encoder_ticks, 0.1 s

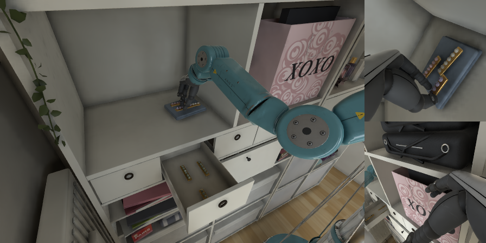R joints 57 47 -24 137 -91 76 -108, 315 -77 1540, -25 69 -68, 93 37 3, 96, tips 15 -12 123, 21 106 124, 4 106 125. L joints 30 40 -4 79 30 -69 -12, 538 503 1245, 2 27 -96, -100 5 -1, 5, tips 15 -32 124, 16 -58 125, 6 -45 63. Torso joints 658. Camera 36 742 1580, 73 -34 -60, -43 -90 0
2693,2581,1772,3602,1012,2914,821,96,15,-12,123,21,106,124,4,106,125,2385,2499,2004,2943,2389,1263,1906,5,15,-32,124,16,-58,125,6,-45,63,658

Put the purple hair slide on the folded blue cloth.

2693,2581,1773,3602,1013,2914,820,96,15,-12,123,21,106,124,4,106,125,2403,2486,1992,2915,2394,1283,1887,0,16,-36,123,17,-54,124,6,-44,64,658
